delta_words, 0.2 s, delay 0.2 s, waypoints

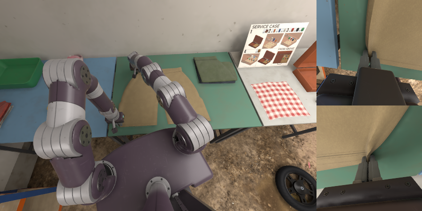R -158 755 708, -3 92 40, -100 -1 -7, 7. L -246 759 266, 0 100 -1, 100 0 8, 9. Base. Camera 774, 0 89 46, 100 0 0

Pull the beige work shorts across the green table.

R right 3 down 2 tipaway 0 open 1 L right 1 down 3 tipnear 1 close 1 B500500500
